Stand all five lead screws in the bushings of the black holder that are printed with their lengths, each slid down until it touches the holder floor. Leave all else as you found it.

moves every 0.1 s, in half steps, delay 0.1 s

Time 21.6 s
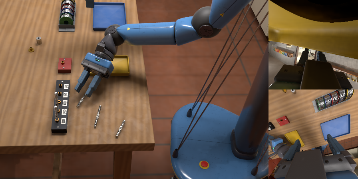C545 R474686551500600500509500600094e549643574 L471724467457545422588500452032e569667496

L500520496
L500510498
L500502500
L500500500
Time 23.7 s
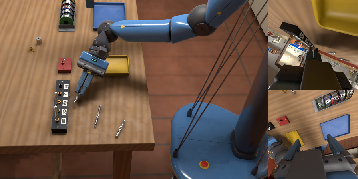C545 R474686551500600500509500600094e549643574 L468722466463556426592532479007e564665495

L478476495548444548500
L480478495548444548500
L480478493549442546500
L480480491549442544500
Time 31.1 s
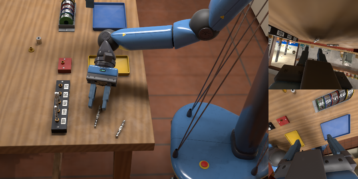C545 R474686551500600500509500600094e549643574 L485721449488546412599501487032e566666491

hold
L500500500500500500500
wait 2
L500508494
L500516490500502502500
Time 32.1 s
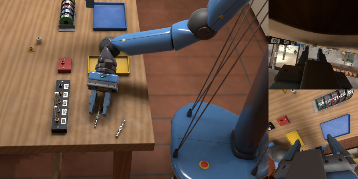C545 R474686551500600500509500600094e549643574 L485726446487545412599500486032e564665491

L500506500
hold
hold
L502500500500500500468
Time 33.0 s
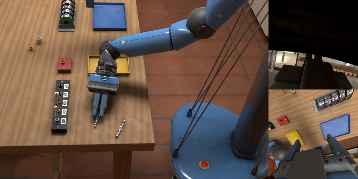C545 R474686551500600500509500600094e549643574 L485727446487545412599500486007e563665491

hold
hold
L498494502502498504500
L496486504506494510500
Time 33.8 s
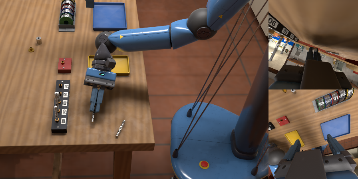C545 R474686551500600500509500600094e549643574 L482723448488554417596526504006e564665490

L467476525534456561500
L463476527534454559500
L461476529536452557500
L461478531538450557500
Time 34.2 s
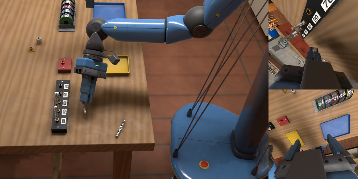C545 R474686551500600500509500600094e549643574 L474718454487569428567559544006e561663490

L461480531538448555500
L461482529538448553500
L461482529540446551500
L465486529542446549500
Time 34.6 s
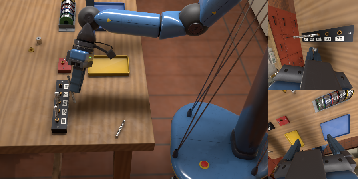C545 R474686551500600500509500600094e549643574 L466714460482579442523561576006e557661489

L465488527542444547500
L469492523545442545500
L473494519545446541500
L479498517541454533500
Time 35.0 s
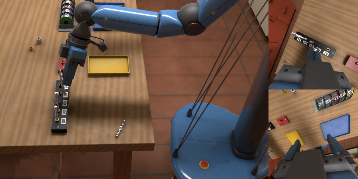C545 R474686551500600500509500600094e549643574 L458711466471588462463526589006e555660488

L484502513531464525500
L488506510520478515500
L494508508510490506500
L498510504
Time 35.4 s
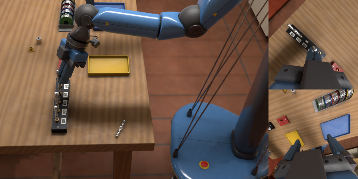C545 R474686551500600500509500600094e549643574 L455712469465589473440501580006e555660486

L500510502500500502500
hold
hold
hold
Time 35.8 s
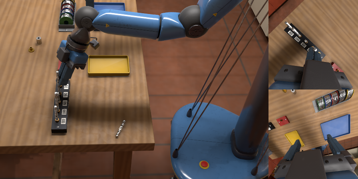C545 R474686551500600500509500600094e549643574 L454714469464589473440500580006e556660486

L500502500
L500504498
L500504498
L500506500
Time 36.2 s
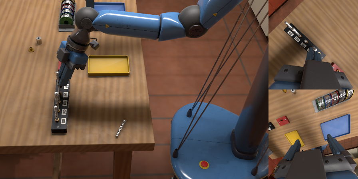C545 R474686551500600500509500600094e549643574 L454715469464589473440500580006e556660486

L502508500
L502508500
hold
L500502500
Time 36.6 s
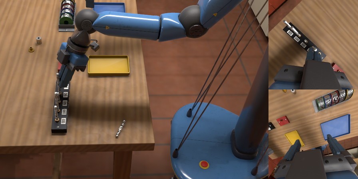C545 R474686551500600500509500600094e549643574 L454716469463589473440500580006e556660486

hold
hold
L500506500
L500512500
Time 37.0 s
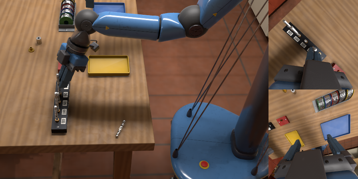C545 R474686551500600500509500600094e549643574 L454717469464589473440500580006e556660486

L500516500
L500516500
L500510500
L502506500
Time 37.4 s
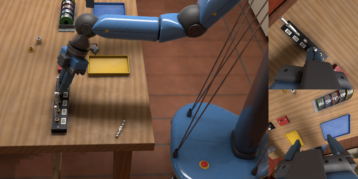C545 R474686551500600500509500600094e549643574 L454720469464589473440500580006e555660486

hold
hold
L500502500500500500526
hold
hold
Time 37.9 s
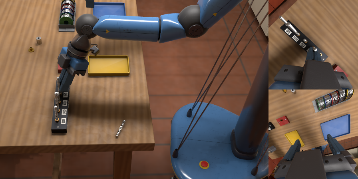C545 R474686551500600500509500600094e549643574 L454721469463589473440500580006e555660486

hold
hold
hold
hold
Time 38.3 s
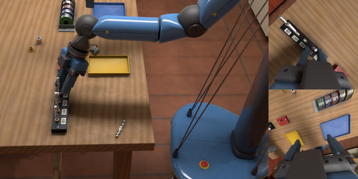C545 R474686551500600500509500600094e549643574 L454721469463589473440500580032e555660486

hold
L510494496494506496500
L520490493486516492500
L533494483474532487500
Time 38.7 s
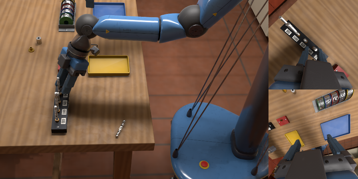C545 R474686551500600500509500600094e549643574 L455720469464589472442502581032e556660486

L543500473463546481500
L551502468457554473500
L553502464455558469500
L551504462453558466500
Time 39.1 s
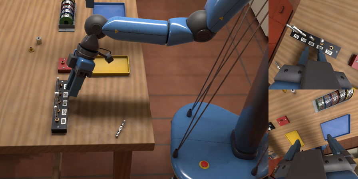C545 R474686551500600500509500600094e549643574 L464720464466586461472530591032e564665486

L551504464453556464500
L551500466453554462500
L551498466453554460500
L551498466453552456500
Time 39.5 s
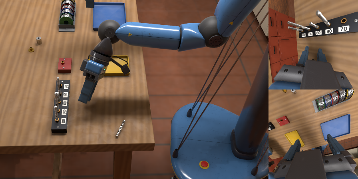C545 R474686551500600500509500600094e549643574 L475721456468578446523561576032e574670487

L551496468453550454500
L549494470454550452500
L549494470456548451500
L549492470456546449500
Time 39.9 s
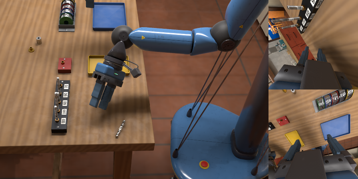C545 R474686551500600500509500600094e549643574 L486720448469568433568565535032e584673487

L549492472456544447500
L549494474456542447500
L547496476456538447500
L541500481462530453500
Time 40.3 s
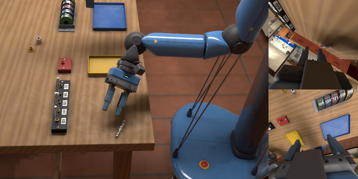C545 R474686551500600500509500600094e549643574 L497718442470556423593535489032e594675487

L530506487469524463500
L520514491481516475500
L510516494490508488500
L504510498496502496500
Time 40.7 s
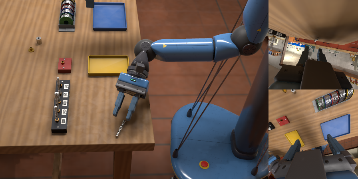C545 R474686551500600500509500600094e549643574 L504720439469546417594502467032e600675486

hold
hold
L500500500
L500502500
L498508496
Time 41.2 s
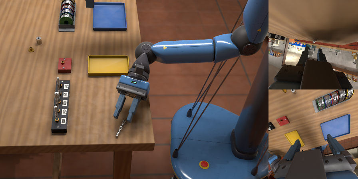C545 R474686551500600500509500600094e549643574 L504721439469545416594500466032e600675486

L496516492
L496524492
L498526492
L500518496
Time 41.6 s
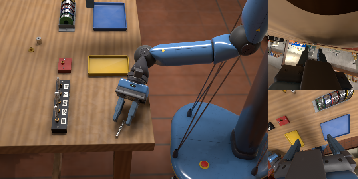C545 R474686551500600500509500600094e549643574 L504724438469545416594500466032e599675486

L500510498
hold
hold
hold
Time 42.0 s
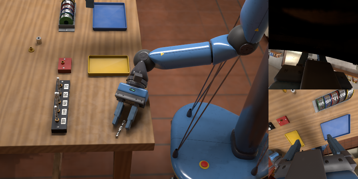C545 R474686551500600500509500600094e549643574 L504727437469545416594500466032e597675486

L500500500500500500468
hold
hold
hold
hold
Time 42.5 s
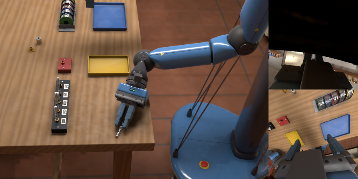C545 R474686551500600500509500600094e549643574 L504727437469545416594500466008e597675486

hold
L498496504504498502500
L494488506508494510500
L486482512517486523500
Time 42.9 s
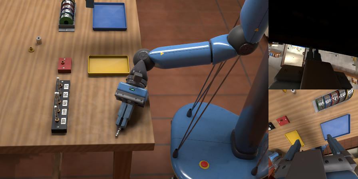C545 R474686551500600500509500600094e549643574 L503727437470546417594502467007e597675486

L477478519529474539500
L469476529536466549500
L461476535540462553500
L455478539542460553500
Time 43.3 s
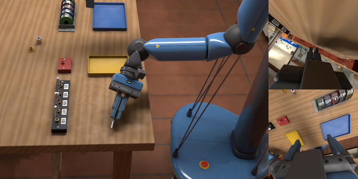C545 R474686551500600500509500600094e549643574 L498722442470555422592537491007e594675487

L451480540542458551500
L451480542542458549500
L446480546542456547500
L444480548543456545500
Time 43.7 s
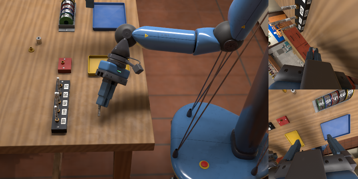C545 R474686551500600500509500600094e549643574 L488718450470566431572563529007e585673487

L444482548543454543500
L444484548543452541500
L444486548545452539500
L444486546545450537500
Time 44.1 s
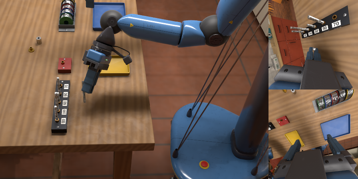C545 R474686551500600500509500600094e549643574 L474714462469577444525563573007e574670489

L447488544547448536500
L451490542549448536500
L453492538549446534500
L457496535547448528500
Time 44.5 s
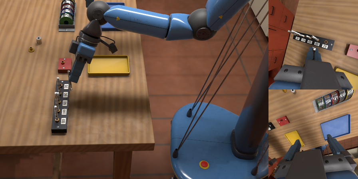C545 R474686551500600500509500600094e549643574 L462712471465585460478534591007e564665489

L463498531543454521500
L473502523532466515500
L481504517520480511500
L490508512510490504500
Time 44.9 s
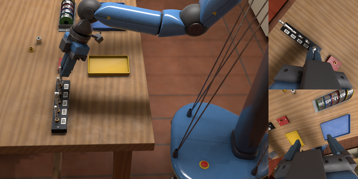C545 R474686551500600500509500600094e549643574 L455712477463589474447503585007e557661489

L496510504
L500508502
hold
L500500500500500502500
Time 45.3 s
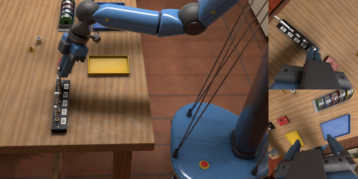C545 R474686551500600500509500600094e549643574 L454714478463589475445500583007e556660489

hold
hold
L500502500
L500504500
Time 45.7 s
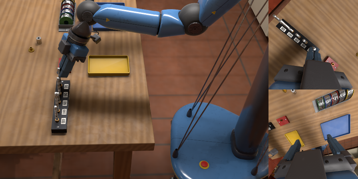C545 R474686551500600500509500600094e549643574 L454714478462589475445500583007e556660489

L500504500
L500506500
L502508500
L502508500
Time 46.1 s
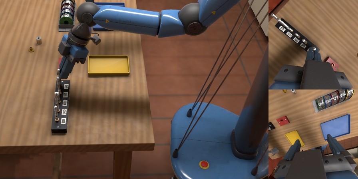C545 R474686551500600500509500600094e549643574 L454716478462589475445500583007e556660489

L502506500
L500502500
hold
hold
L500506500
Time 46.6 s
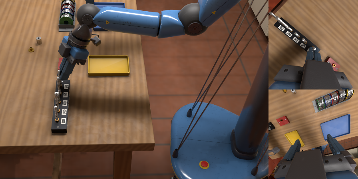C545 R474686551500600500509500600094e549643574 L454717478462589475445500583007e556660489

L500512500
L500516500
L502516500
L500510500
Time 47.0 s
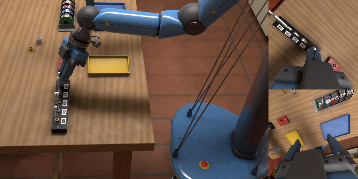C545 R474686551500600500509500600094e549643574 L454719478462589475445500583007e556660489

L500506500
hold
L502502500
hold
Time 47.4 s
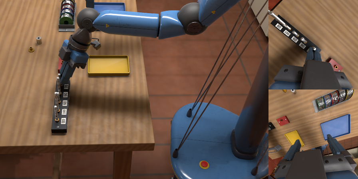C545 R474686551500600500509500600094e549643574 L454721478462589475445500583007e555660489

hold
L500502500500500498525
hold
hold
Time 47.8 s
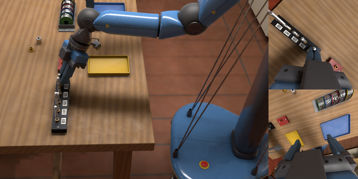C545 R474686551500600500509500600094e549643574 L454721478462589475445500583007e555660489

hold
hold
hold
hold
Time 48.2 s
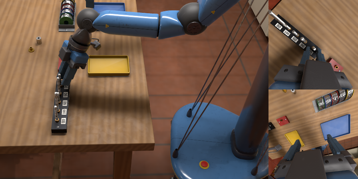C545 R474686551500600500509500600094e549643574 L454721478462589475445500583031e555660489

L502498500
L504492502
L506484504
L510468506
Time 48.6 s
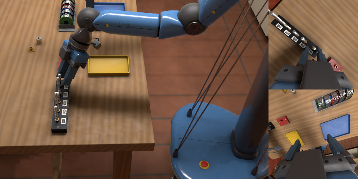C545 R474686551500600500509500600094e549643574 L454720479462589475445500583032e556660489

L516448511
L520434513
L520428513
L518430511
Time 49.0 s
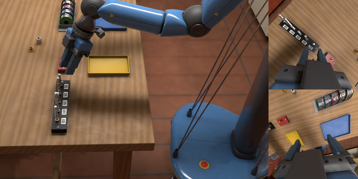C545 R474686551500600500509500600094e549643574 L457708481462589475445500583032e559662490

L514442508
L510458506
L506472504
L502484502
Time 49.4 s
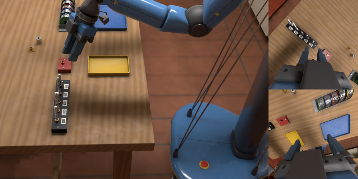C545 R474686551500600500509500600094e549643574 L460697483462589475445500583032e560663490

hold
hold
hold
hold
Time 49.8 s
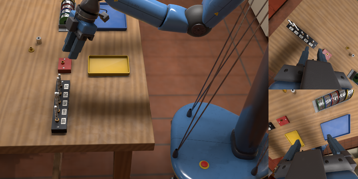C545 R474686551500600500509500600094e549643574 L460695483462589475445500583032e560663491

hold
hold
hold
hold
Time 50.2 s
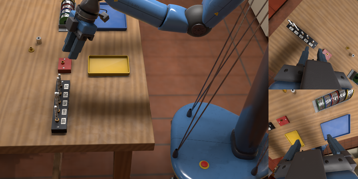C545 R474686551500600500509500600094e549643574 L460696483462589475445500583032e560663491

hold
hold
hold
hold
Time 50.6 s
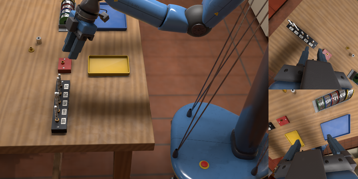C545 R474686551500600500509500600094e549643574 L460696483462589475445500583032e560663491

done
